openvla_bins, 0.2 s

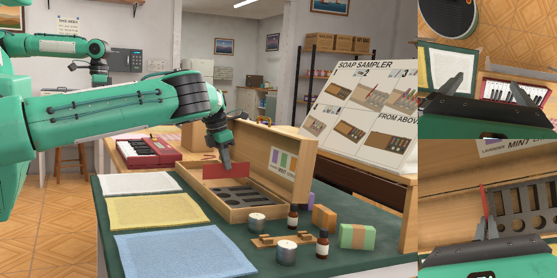R 57 84 1173, 24 93 28, 35 19 -92, 5. L -403 -115 1346, -5 98 17, -34 -18 92, 110. Base. Camera 379, 5 -98 -17

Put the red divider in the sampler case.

128 130 129 128 128 128 6 128 128 128 128 128 128 255 128 128 128
